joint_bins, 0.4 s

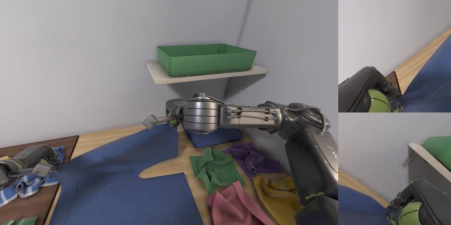R joints 89 44 -73 133 43 -97 80, 467 -126 1014, 35 0 -94, 94 0 35, 0, tips 17 39 124, 22 53 126, 4 52 125, -12 47 122, -28 49 109. L joints 75 78 -77 132 41 -62 65, 463 286 910, 25 -1 -97, -97 1 -25, 1, tips 15 -35 125, 22 -52 126, 3 -51 126, -13 -47 122, -27 -49 109. Torso joints 333. Base. Head -15 35. Camera 107 -22 1319, 79 -21 -57, -26 -97 0

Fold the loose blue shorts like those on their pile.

132 129 134 147 133 112 139 0 128 128 128 128 128 128 128 128 128 128 128 128 128 128 128 125 141 130 145 121 130 136 0 128 128 128 128 128 128 128 128 128 128 128 128 128 128 128 128 128 128 128 128 128
